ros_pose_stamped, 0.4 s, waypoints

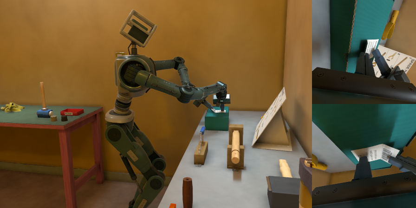R 600 92 108, 16 58 -80, -98 20 -5, 0. L 529 113 111, 75 -15 -64, 63 -13 76, 0. Base. Camera 262 -1830 533, -6 98 -19, 100 5 -3
right_pose: {position: {x: 0.5996, y: 0.0925, z: 0.1082}, orientation: {x: -0.606, y: 0.730, z: 0.180, w: 0.259}}
right_gripper: {position: 0.0000}
left_pose: {position: {x: 0.5290, y: 0.1127, z: 0.1110}, orientation: {x: 0.702, y: 0.574, z: 0.267, w: 0.327}}
left_gripper: {position: 0.0001}
base: {forward: 0.0000, left: 0.0000, turn_left: 0.000}

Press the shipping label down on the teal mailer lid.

right_pose: {position: {x: 0.5996, y: 0.0939, z: 0.0935}, orientation: {x: -0.606, y: 0.730, z: 0.180, w: 0.260}}
left_pose: {position: {x: 0.5279, y: 0.1127, z: 0.1093}, orientation: {x: 0.703, y: 0.574, z: 0.265, w: 0.326}}
left_gripper: {position: 0.0000}
base: {forward: 0.0000, left: -0.0002, turn_left: 0.000}
